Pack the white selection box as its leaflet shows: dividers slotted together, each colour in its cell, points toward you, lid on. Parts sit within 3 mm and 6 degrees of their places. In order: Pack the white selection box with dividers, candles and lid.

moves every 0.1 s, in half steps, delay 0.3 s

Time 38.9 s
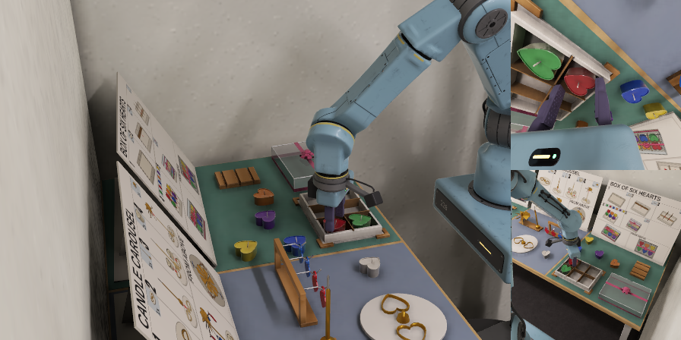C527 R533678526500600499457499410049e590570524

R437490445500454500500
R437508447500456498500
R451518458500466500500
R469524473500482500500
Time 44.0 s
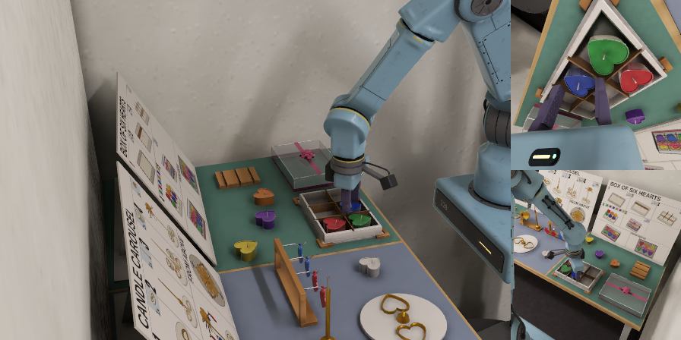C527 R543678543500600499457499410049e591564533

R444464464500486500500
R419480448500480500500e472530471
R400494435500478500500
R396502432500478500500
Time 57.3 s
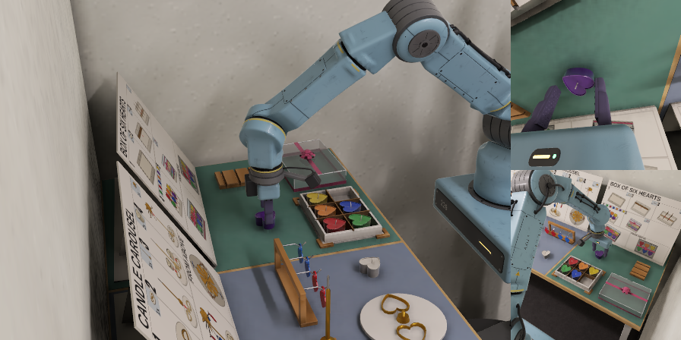C527 R502679537501600499511499401056e567582535

R500500500500500500490
R500498500500500500490
R500486500
R502470502500502500500
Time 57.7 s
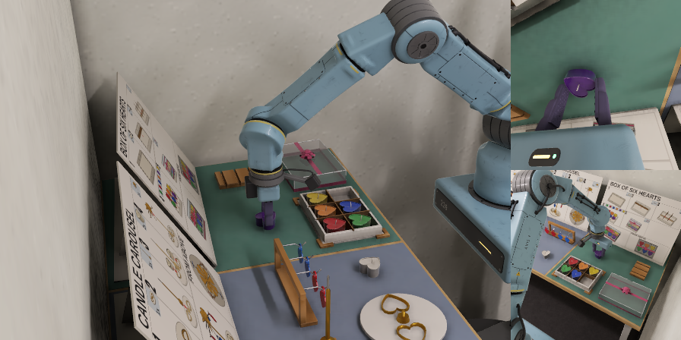C527 R502680537501600499511499401041e567582535

R511450506500512500500
R527438513500524500500
R560450529500536500500
R592474546500544500500
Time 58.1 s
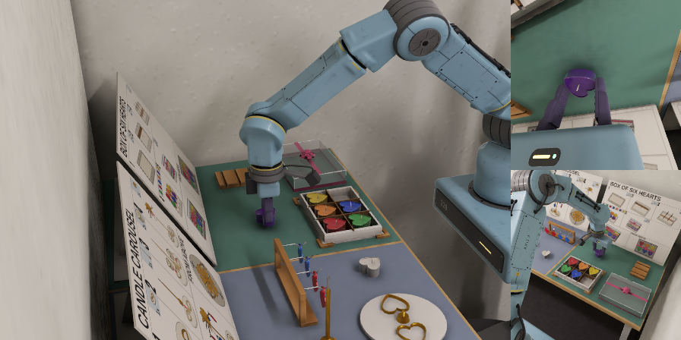C527 R503677537501600499511499401041e569580535

R610490555500548500500e571446509
R612496554500546500500e567452510
R601508548500538498500
R583518543502528498500
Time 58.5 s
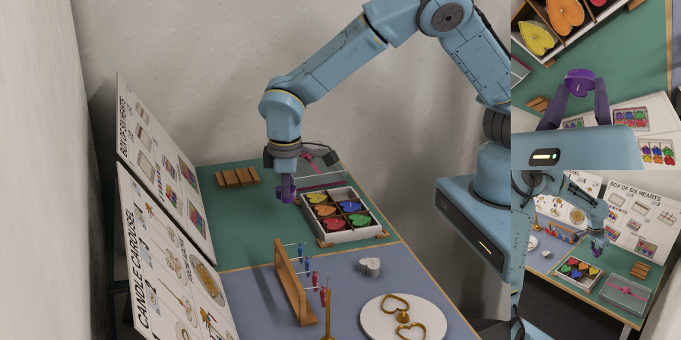C527 R515667543500600499486499401041e580569537

R554524528502516500500
R527526513
R507518505
hold
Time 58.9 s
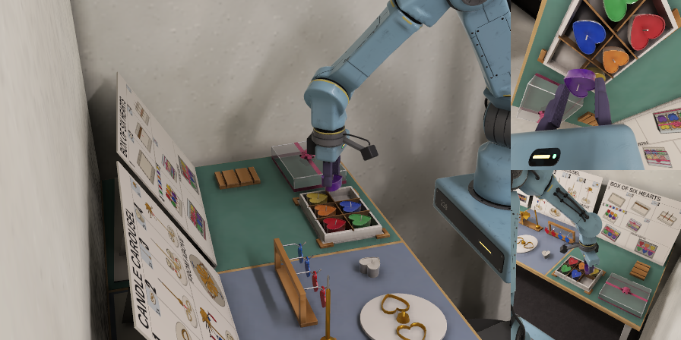C527 R536669554500600499458499409041e591561541

hold
hold
hold
R502506498500498500500
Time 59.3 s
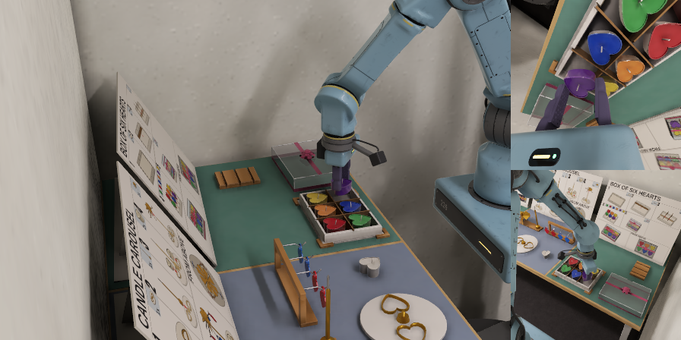C527 R540672556500600499456499410041e591561541

R502514498
R502522498500498500500
R502524498
R500522498
R500516500500500500510
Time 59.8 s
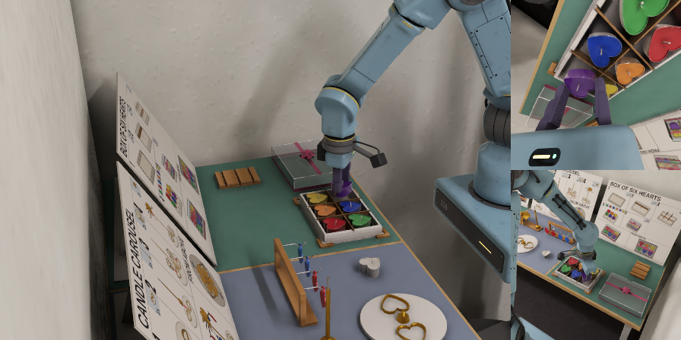C527 R540674555500600499457499410041e590561541

R500508502500500500508
hold
R500500500
hold
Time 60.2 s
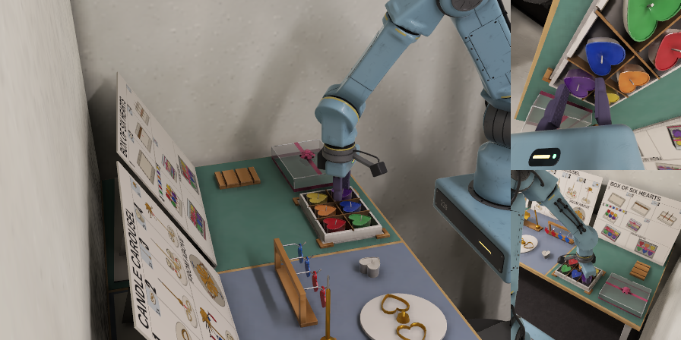C527 R540678555500600499457499410043e587563540

hold
R500488498
R498470498500498500500
R496448511500484500500
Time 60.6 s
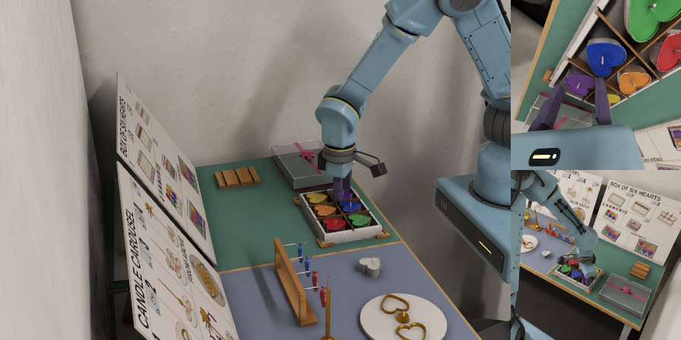C527 R540678555500600499457499410049e586564540

R491438530500468500505
R482450566500454498500
R472474599500446498500e477492563
R469492616500444498500e464504566
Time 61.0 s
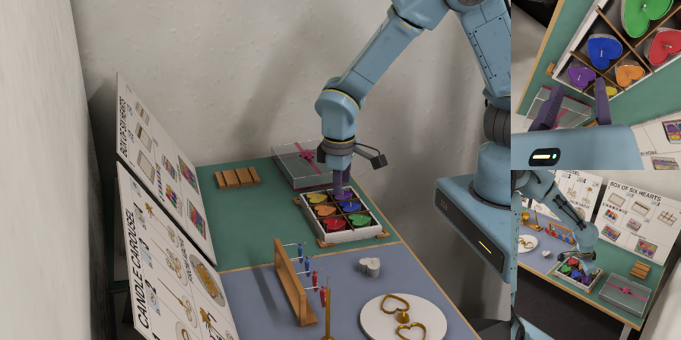C527 R539672556500600499462499408049e591561542

R470498620500444500500e458508569
R473508607500456500500
R476514588500468500500
R484520558500480500500
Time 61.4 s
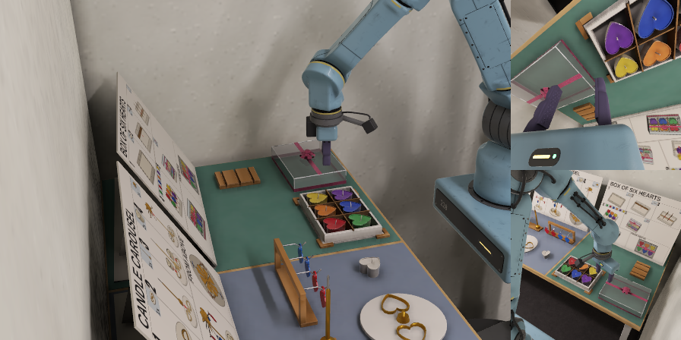C527 R534665575501600499499499400054e588558555

R493522528
R498514509500498502500
hold
hold
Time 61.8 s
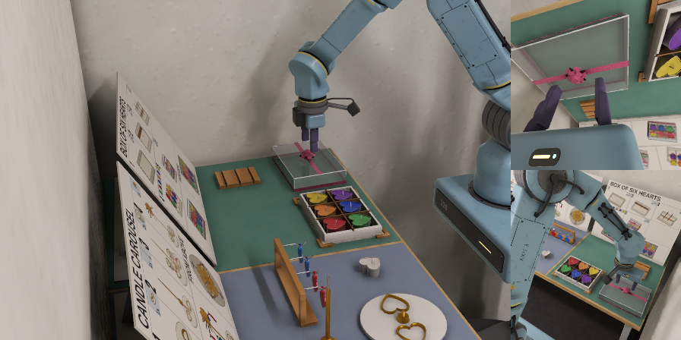C527 R529668594501600499525499403054e580561567

R500502498
hold
hold
hold
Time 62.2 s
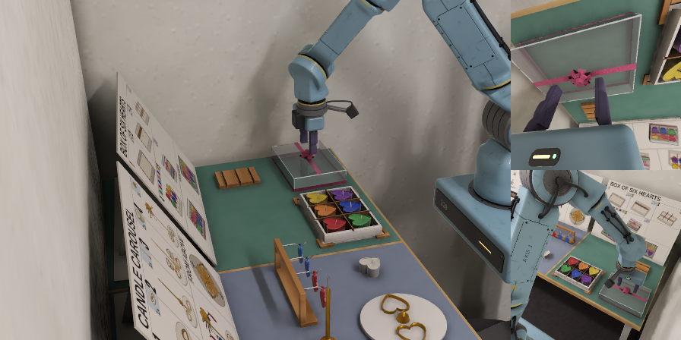C527 R528669595500600499526499403054e578562568

R498506502
R497514505
R495520507
R495520507
R497518507
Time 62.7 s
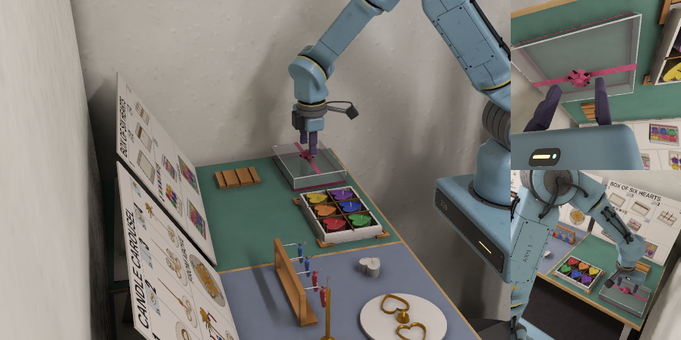C527 R528670595500600499526499403054e578562568

R499514504500498500460
R500508502500500500460
R500502502500500500460
R500500500500500500460
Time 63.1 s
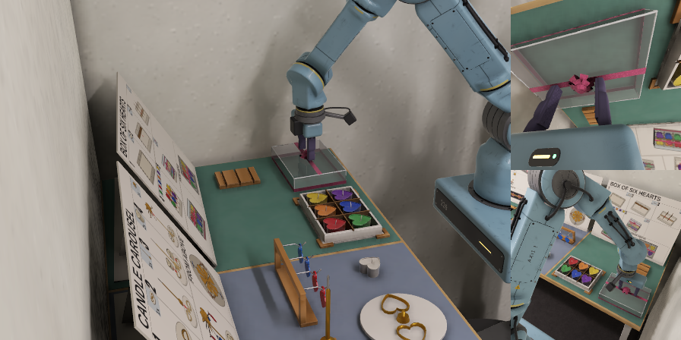C527 R527674596500600499526499403054e574564569

R500500500500500500490
R500500500500500500490
R500498500500500500490
R500486500
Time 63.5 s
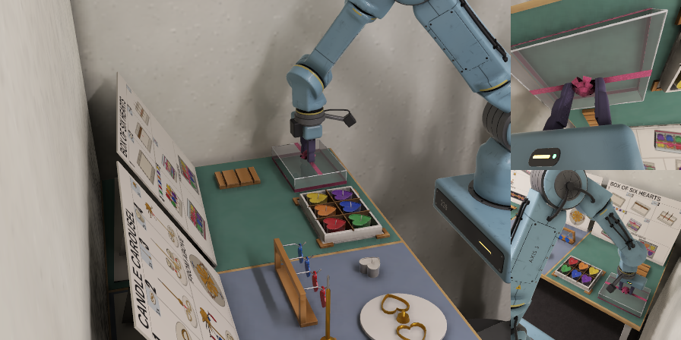C527 R527675597500600499526499404033e574565569

R500470498
R502448489
R505434475
R512446435500502500500
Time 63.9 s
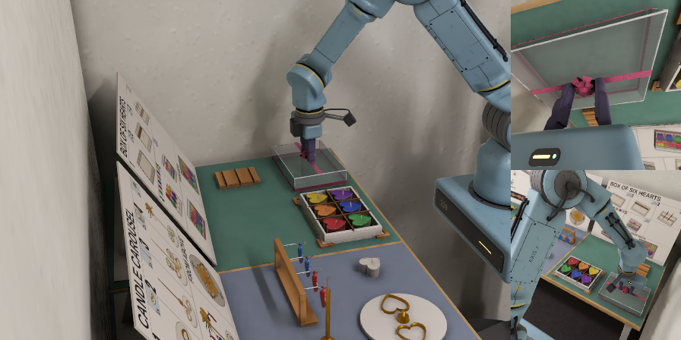C527 R527674597500600499526499404032e574564569

R519468397
R526488377500502500500e546484442
R529496374500502500500
R527500375500502500500
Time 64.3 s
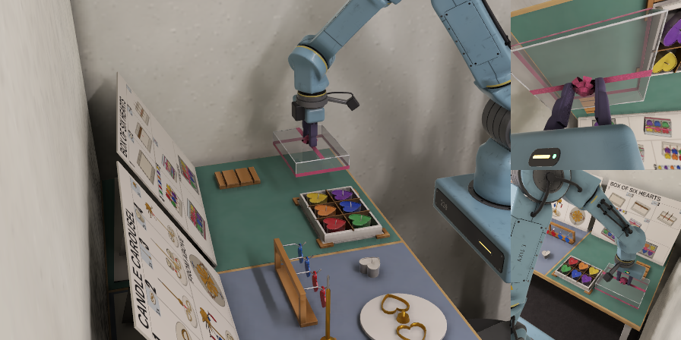C527 R529662590500600499525499403032e584558565

R526502377500502500500
R524512392
R521522406498502500500
R513528439
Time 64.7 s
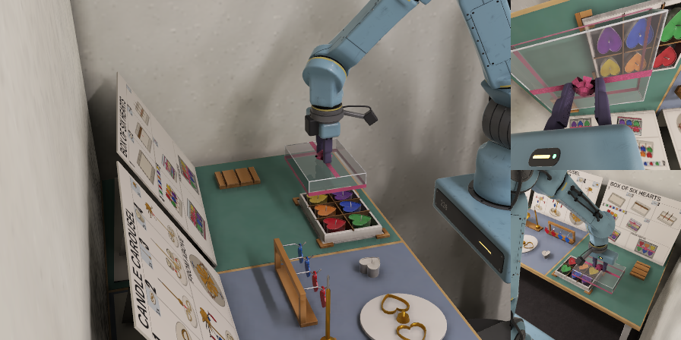C527 R535661563500600499524499403032e594555553

R505526475
R501518494
hold
hold
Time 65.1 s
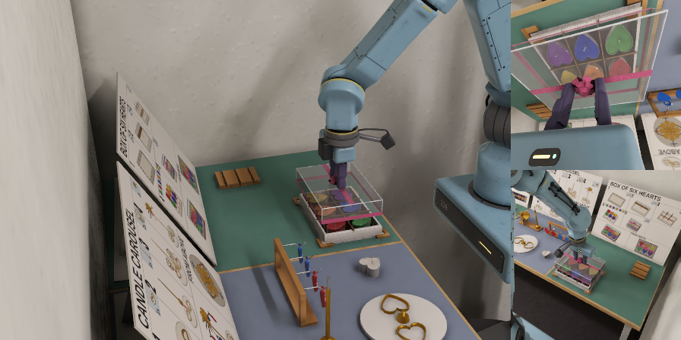C527 R540665543500600499522499403032e596557545

hold
hold
R501504504
R503510506500498500500
R503516504
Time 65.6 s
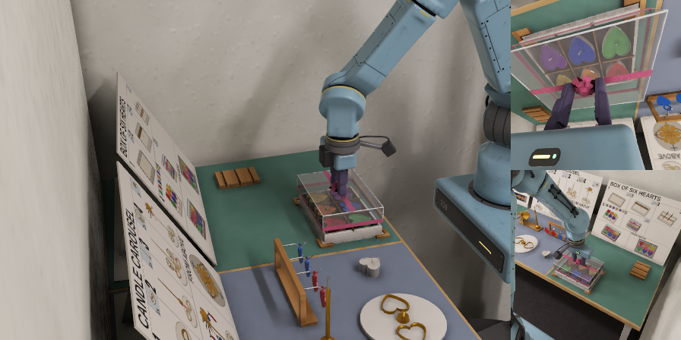C527 R540667542500600499522499403032e595557544

R500516502
R500518500
R500518500
R500518500
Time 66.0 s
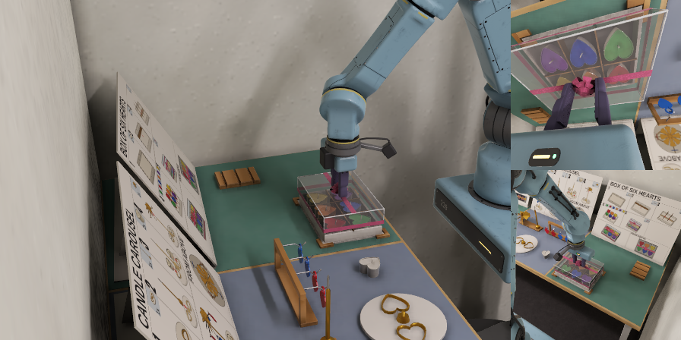C527 R540669543500600499523499403032e594558544

R500516500
R500510500
R500504500
hold
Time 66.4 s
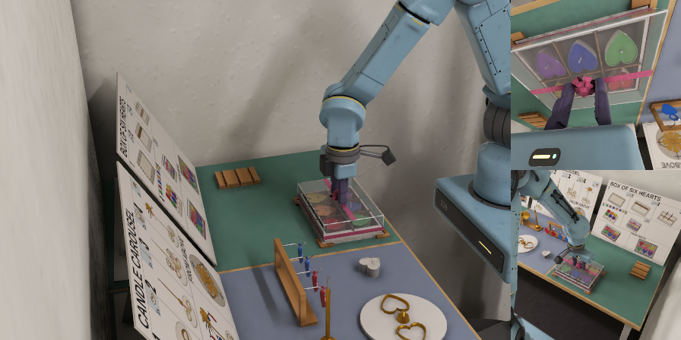C527 R540673543500600499523499403032e591560543

hold
R500500500500500500516
hold
hold
hold
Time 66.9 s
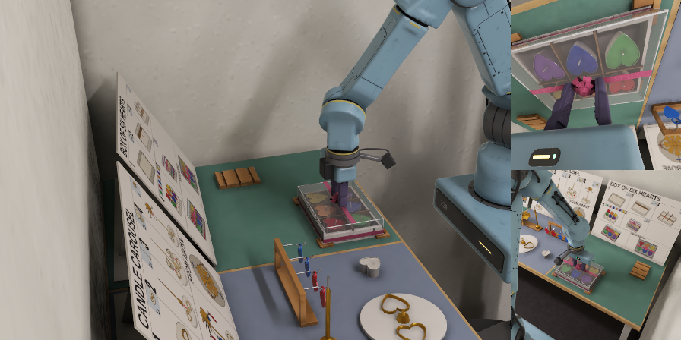C527 R540674543500600499523499403032e590560543

R500494500
R502482498
R502462502
R500438512
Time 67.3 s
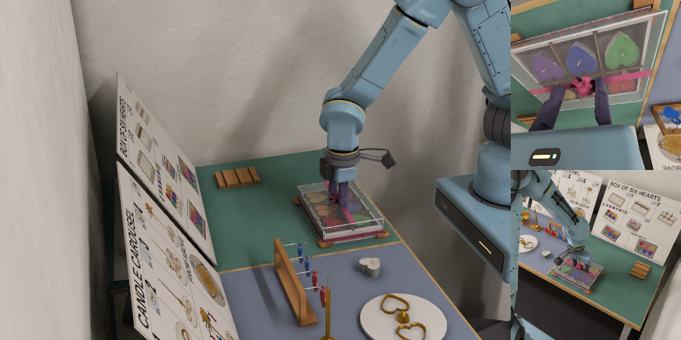C527 R540674543500600499523499403048e590560543

R503428538500500500524
R508440574
R509456600e524478550
R511470612500500498500
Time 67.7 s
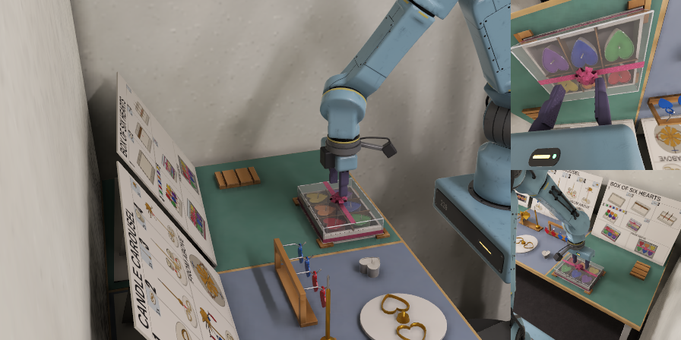C527 R540666544500600499523499403048e596557546

R512482606
R511484600
R508488574
R505492550
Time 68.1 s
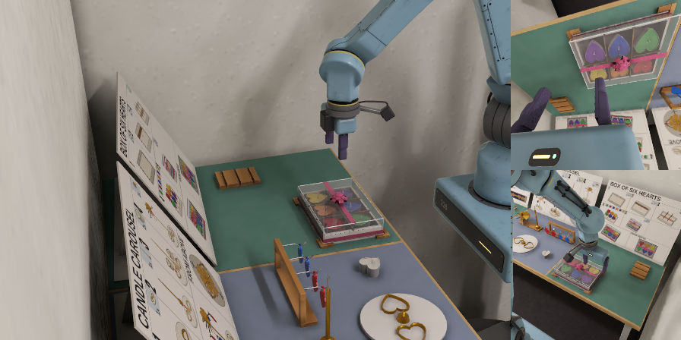C527 R542656563500600499523499403072e602551557

R501496526
hold
R500500502
hold
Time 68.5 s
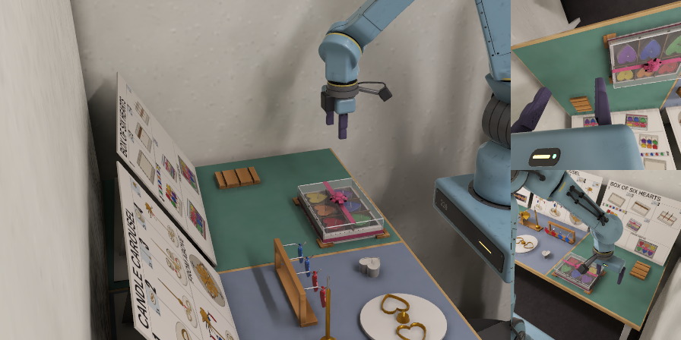C527 R544653580500600498523498403072e603550564

hold
hold
hold
hold
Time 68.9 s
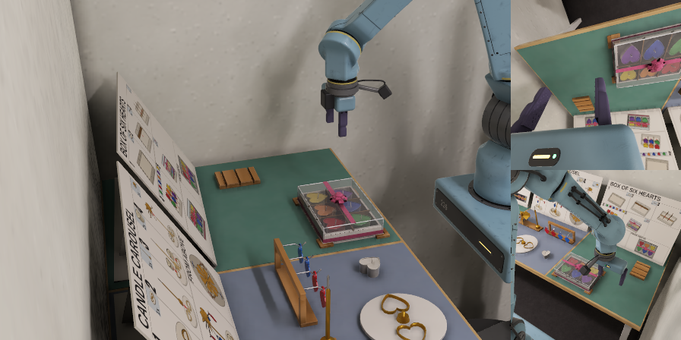C527 R544653582500600499523499403072e602550564

hold
hold
hold
hold
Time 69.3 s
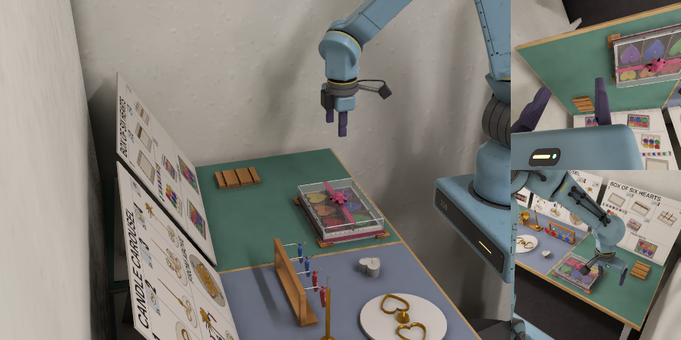C527 R544653582500600499523499403072e602550564

hold
hold
hold
hold
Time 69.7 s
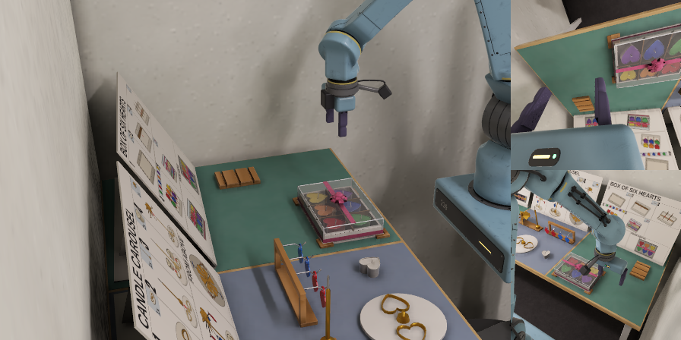C527 R544653582500600499523499403072e602550564

done
